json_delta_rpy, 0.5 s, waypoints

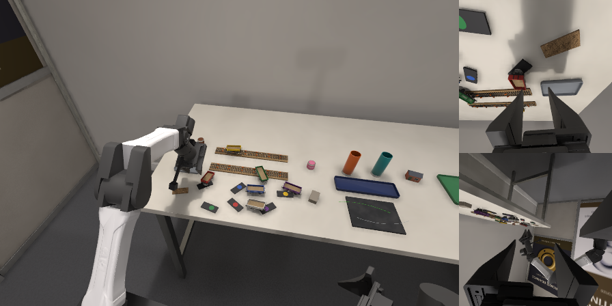R 270 -164 110, 45 79 -41, -88 47 -6, 75. L 598 325 66, 48 -6 -87, -2 100 -8, 48. Camera 35 23 714, 72 20 -66, 27 -96 0

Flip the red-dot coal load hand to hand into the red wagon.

{"right": {"position": {"x": -0.1, "y": -0.1, "z": 0.0}}, "left": {"position": {"x": 31.5, "y": -45.2, "z": 6.0}, "rotation": {"roll": 3.9, "pitch": -5.2, "yaw": -6.0}}}
